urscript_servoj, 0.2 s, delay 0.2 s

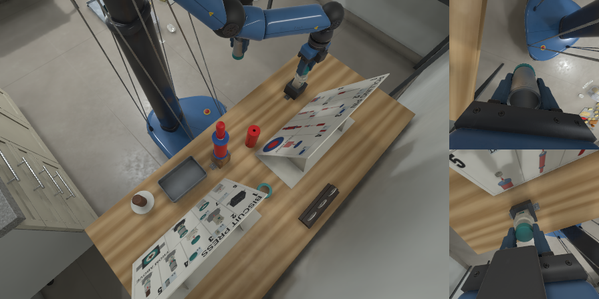R joints -31 35 54 0 -88 69, 554 72 144, 0 0 -100, -62 -79 0, 36. L joints -24 -23 119 0 -96 97, 272 130 111, 0 0 -100, -96 29 0, 48. Torso joints 845. Base. Camera 444 -614 842, -10 35 -93, 95 32 2
servoj([-0.5461, 0.6074, 0.9379, -0.0049, -1.5432, 1.2090]) # right
rq_move(157) # right
servoj([-0.4191, -0.4067, 2.0735, 0.0023, -1.6693, 1.6957]) # left
rq_move(126) # left
set_torso([0.845])
set_base([0.000, 0.000, 0.0000])

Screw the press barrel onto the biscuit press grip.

servoj([-0.5431, 0.6410, 0.7976, -0.0045, -1.4359, 1.2065]) # right
rq_move(255) # right
servoj([-0.4125, -0.4023, 2.0698, 0.0037, -1.6715, 1.6892]) # left
rq_move(147) # left
set_base([0.000, 0.000, -0.0001])
